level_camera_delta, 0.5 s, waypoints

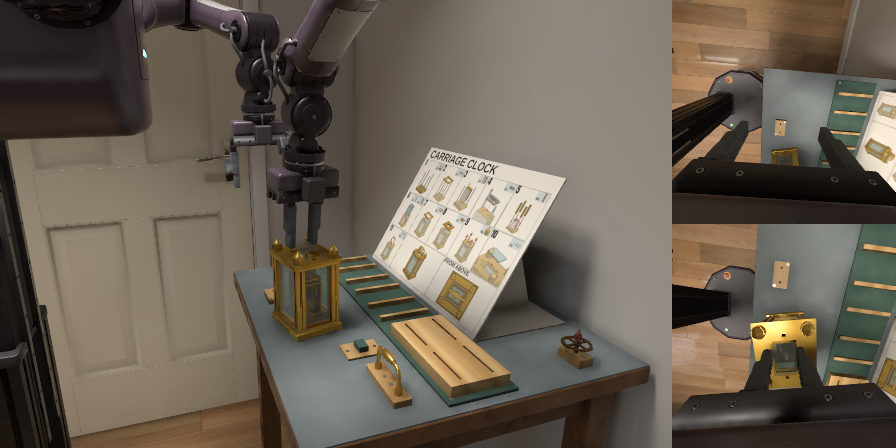R -60 251 771, -6 100 5, 85 3 52, 31. L -153 189 970, 0 100 0, 95 0 33, 91. Base. Camera 411, 0 28 96, 100 0 0

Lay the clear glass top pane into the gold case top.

R501507500499500500470 L500500500500499500500 B500500500
